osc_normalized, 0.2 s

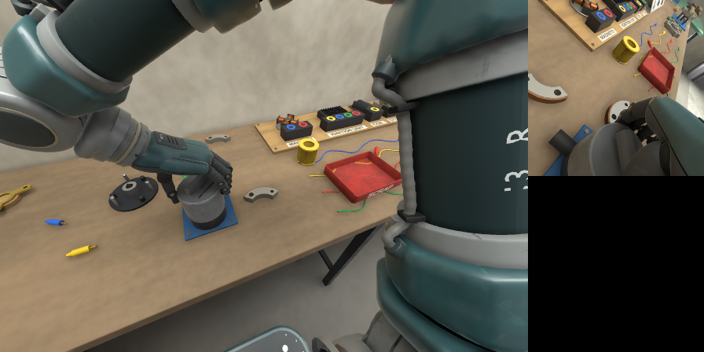R 389 10 87, -1 0 -100, 17 -98 0, 72, tips 16 4 125, 20 90 125, 3 91 125, -12 85 122, -28 88 109. Base. Head -20 45. Camera 129 -28 352, 66 -24 -71, -34 -94 0

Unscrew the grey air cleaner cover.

[-0.001, 0.010, 0.002, -0.003, 0.001, 0.674, -0.19, 0.000, 0.000, 0.000, 0.000, 0.000, 0.000, 0.000, 0.000, 0.000, 0.000, 0.000, 0.000, 0.000, 0.000, 0.000, 0.000, 0.000, 0.000, 0.000, 0.000]
